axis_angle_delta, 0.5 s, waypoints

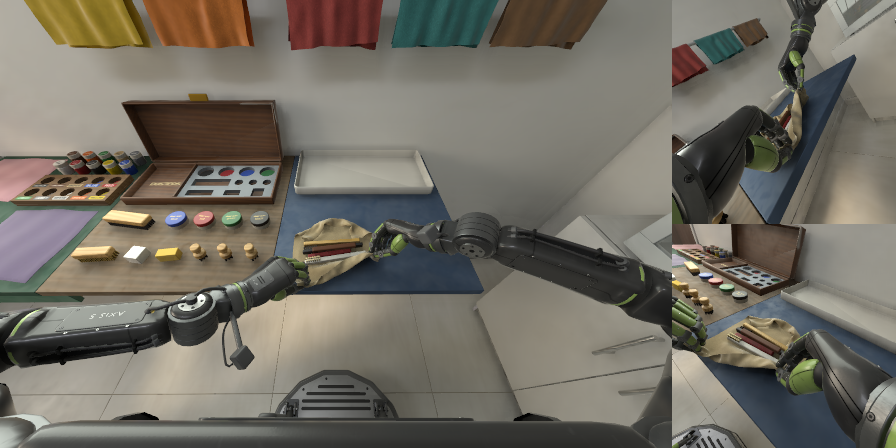R 410 -100 861, -14 49 -86, 93 37 7, 0, tips 16 46 121, 21 58 125, 4 54 124, -12 52 121, -28 55 109. L 342 82 833, 35 -38 -86, -57 64 -51, 0, tips 16 -43 122, 21 -56 125, 4 -57 124, -13 -53 121, -28 -56 109. Base. Head 0 49. Camera 99 0 1325, 66 0 -75, 0 -100 0

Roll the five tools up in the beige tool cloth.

right position: 0.2 0.0 0.1; thumb: 0.1 0.8 -0.3; index: 0.0 -0.8 -0.3; middle: 0.0 -0.1 -0.1; ring: 0.0 0.0 0.0; little: 0.0 0.0 0.0
left position: 0.4 0.1 0.6; rotation: 0.76 0.64 0.01 2.9; gripper: 0.1; thumb: 0.0 -0.2 -0.1; index: 0.0 0.3 -0.1; middle: 0.0 0.0 0.0; ring: 0.0 0.0 0.0; little: 0.0 0.0 0.0
base: 0.0 0.0 0.0
